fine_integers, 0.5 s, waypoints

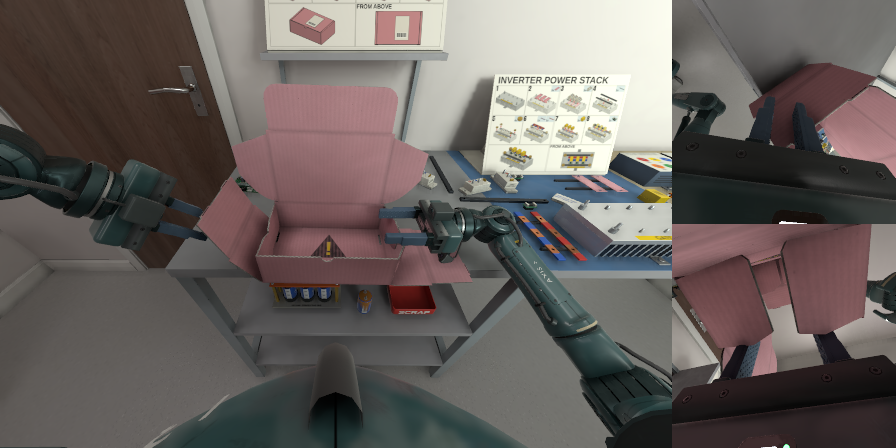R 441 -104 884, -1 100 1, -100 -1 1, 64. L 396 228 923, 40 -49 -78, 68 -40 61, 24. Base. Head 0 42. Camera 111 0 1182, 75 0 -67, 0 -100 0
44133,-10373,88371,-12074,12062,12306,6365,39626,22824,92275,21865,11409,1791,2353,0,0,0,-12,7318

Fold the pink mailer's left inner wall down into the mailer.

44176,-10127,87016,-12100,12274,12435,6510,44716,15441,93030,26372,2822,5009,4052,3,-2,0,15,7299
